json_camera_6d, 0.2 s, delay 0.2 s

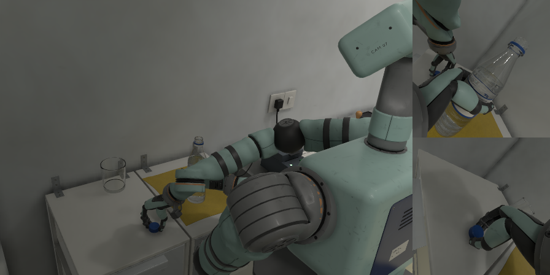R -148 250 1007, -7 89 46, -93 -23 30, 25, tips 13 19 105, 18 57 106, 4 56 105. L -38 98 1096, -56 -35 75, 83 -21 52, 41, tips 12 -16 104, 17 -77 107, 4 -63 106. Camera 708, 7 -89 -46
{"right": {"position": [-0.148, 0.250, 1.007], "rotation": [-0.372, 0.402, -0.837, -0.926, -0.227, 0.303], "gripper": 0.025, "thumb": [0.013, 0.019, 0.105], "index": [0.018, 0.057, 0.106], "middle": [0.004, 0.056, 0.105]}, "left": {"position": [-0.038, 0.098, 1.096], "rotation": [0.030, -0.913, -0.406, 0.826, -0.207, 0.525], "gripper": 0.041, "thumb": [0.012, -0.016, 0.104], "index": [0.017, -0.077, 0.107], "middle": [0.004, -0.063, 0.106]}}

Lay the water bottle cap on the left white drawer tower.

{"right": {"position": [-0.148, 0.250, 1.006], "rotation": [-0.373, 0.402, -0.836, -0.925, -0.228, 0.303], "gripper": 0.029, "thumb": [0.013, 0.017, 0.105], "index": [0.018, 0.060, 0.106], "middle": [0.004, 0.058, 0.106]}, "left": {"position": [-0.038, 0.098, 1.095], "rotation": [0.029, -0.914, -0.404, 0.826, -0.206, 0.525], "gripper": 0.027, "thumb": [0.015, -0.035, 0.100], "index": [0.018, -0.069, 0.108], "middle": [0.004, -0.053, 0.103]}}
